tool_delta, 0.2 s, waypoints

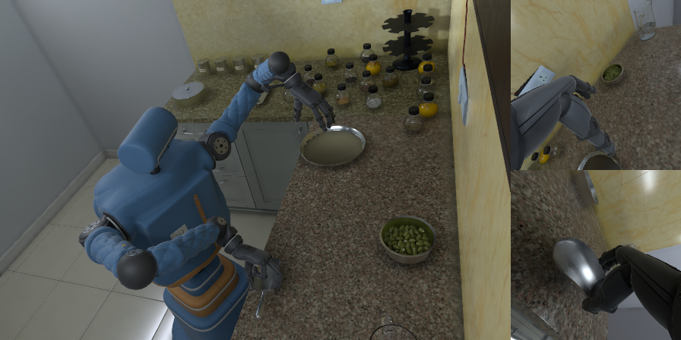R -201 983 688, 5 85 -52, 97 -17 -19, 62, tips 16 8 123, 27 85 124, 6 88 125, -13 42 57. L 22 721 1099, 0 100 0, -76 0 65, 96, tips 17 13 122, 29 -106 123, 6 -107 125, -18 -107 121. Camera 1900, -15 62 77, 97 23 0

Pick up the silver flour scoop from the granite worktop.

R527523485480507472485t503524498i499489499m500488498r500501500 L500501500500500500500
